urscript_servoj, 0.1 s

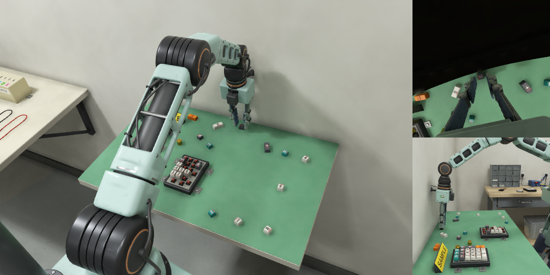R joints -11 62 2 62 -3 49 8, 688 141 37, 11 1 -99, 11 -99 0, 29. Torso joints 430. Base. Camera -105 -338 847, 57 46 -69, 55 -83 -10
servoj([-0.1959, 1.0800, 0.0394, 1.0890, -0.0607, 0.8633, 0.1391])
rq_move(202)
set_torso([0.430])
set_base([0.000, 0.000, 0.0000])

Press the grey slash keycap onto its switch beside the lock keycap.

servoj([-0.1962, 1.0926, 0.0389, 1.0881, -0.0609, 0.8513, 0.1393])
rq_move(230)
